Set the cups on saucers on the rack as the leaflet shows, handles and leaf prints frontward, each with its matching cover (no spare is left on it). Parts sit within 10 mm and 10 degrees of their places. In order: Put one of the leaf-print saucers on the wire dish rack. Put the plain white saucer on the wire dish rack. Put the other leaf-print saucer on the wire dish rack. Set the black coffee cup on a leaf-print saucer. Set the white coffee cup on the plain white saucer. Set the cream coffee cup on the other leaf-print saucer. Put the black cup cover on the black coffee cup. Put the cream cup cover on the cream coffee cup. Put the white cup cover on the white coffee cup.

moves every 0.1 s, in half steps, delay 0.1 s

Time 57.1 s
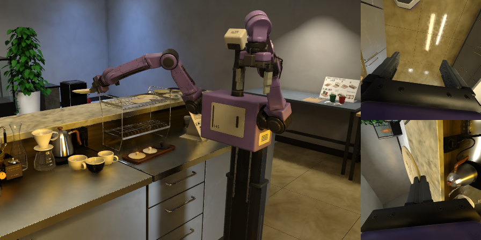C515 R375589753436550558537586466003e486536704 L564547547500600500574500433094e592531613

B431500499
B431500499
B433500499
B438500499
B444500499
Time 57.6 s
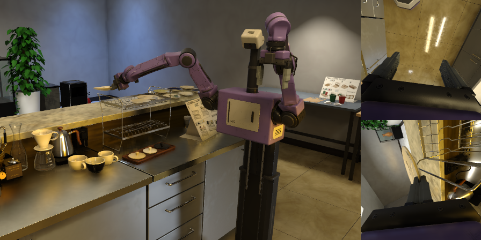C515 R399589781436550558537586466003e510536730 L587547574500600500574500433094e615531639

B452500499
B461500499
B472500500
B484500500
hold
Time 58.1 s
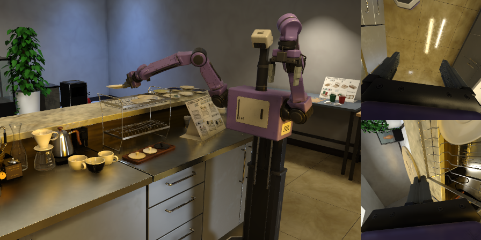C515 R413589796436550558537586465003e526536748 L601547589500600500574500432094e631531656

hold
hold
hold
hold
hold
